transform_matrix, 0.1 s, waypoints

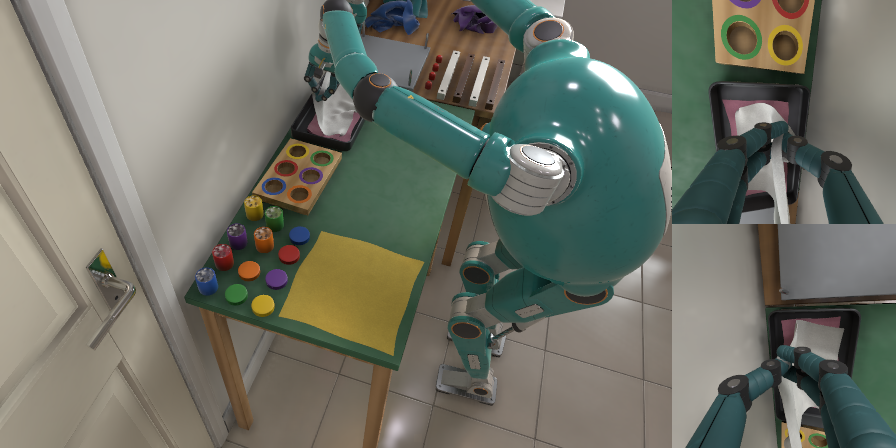R 615 -310 158, 21 0 -98, -98 -1 -21, 0, tips 0 0 144, 12 1 146, -12 3 146. L 608 -110 134, 19 0 -98, 98 0 19, 0, tips 0 0 143, 12 -3 146, -12 -4 147. Base. Camera 181 1010 1009, 21 -62 -76, -94 -33 1
right matrix: 0.006 -0.977 0.213 0.615 -1.000 -0.006 0.001 -0.310 0.000 -0.213 -0.977 0.158; gripper: 0.000; thumb: 0.000 0.000 0.144; index: 0.012 0.001 0.146; middle: -0.012 0.003 0.146
left matrix: 0.002 0.981 0.194 0.608 1.000 -0.002 0.000 -0.110 0.000 0.194 -0.981 0.134; gripper: 0.000; thumb: 0.000 0.000 0.143; index: 0.012 -0.003 0.146; middle: -0.012 -0.004 0.147
base: 0.000 0.000 0.000

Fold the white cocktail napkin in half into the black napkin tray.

right matrix: 0.007 -0.965 0.261 0.629 -1.000 -0.006 0.003 -0.309 -0.001 -0.261 -0.965 0.142; thumb: 0.000 0.030 0.121; index: 0.012 -0.024 0.131; middle: -0.012 -0.021 0.131
left matrix: 0.004 0.980 0.199 0.625 1.000 -0.003 -0.004 -0.110 -0.004 0.199 -0.980 0.119; thumb: 0.000 -0.027 0.124; index: 0.012 0.021 0.131; middle: -0.012 0.023 0.130
